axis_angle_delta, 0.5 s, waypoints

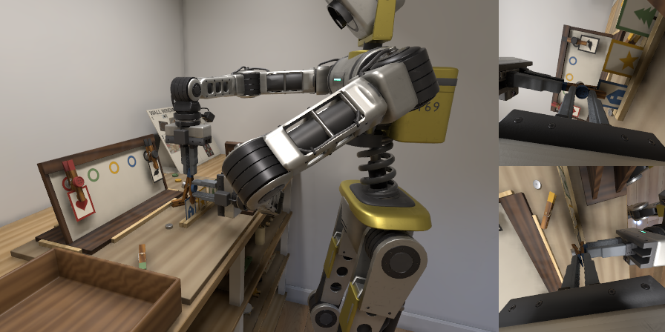R 478 -2 165, -2 0 -100, -96 28 2, 10. L 456 6 115, 93 -36 -2, -2 -1 -100, 23. Base. Camera 277 785 406, 5 -96 -27, -100 -6 2

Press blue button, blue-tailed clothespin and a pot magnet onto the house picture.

right position: 0.0 0.0 -1.2; rotation: 0.28 0.96 0.04 0.2; gripper: 0.8
left position: 0.0 0.0 -1.1; rotation: 0.00 -1.00 0.09 0.2; gripper: 0.0
base: 0.0 0.0 0.0
